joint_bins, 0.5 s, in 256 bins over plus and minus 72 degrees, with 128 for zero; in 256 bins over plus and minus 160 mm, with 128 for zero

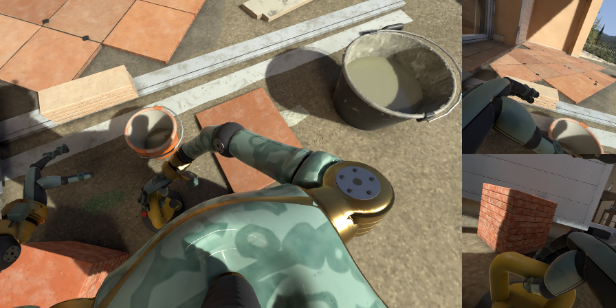R joints 68 -20 17 43 -119 50 71, 274 150 96, -50 40 -77, 22 92 33, 21, tips 12 25 104, 18 59 105, 4 58 105. L joints 139 41 -25 125 -69 58 67, 397 230 292, 36 -79 -49, -91 -40 -2, 81, tips 13 10 103, 18 -89 104, 3 -89 105. Torso joints 24. Camera 104 -22 739, 32 -16 -93, -44 -90 1

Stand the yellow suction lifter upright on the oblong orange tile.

157 161 144 186 134 116 101 19 130 134 124 127 124 126 128 126 127 128 128 128 128 128 128 128 255 128 128 128 128 128 128 128 128 128 128
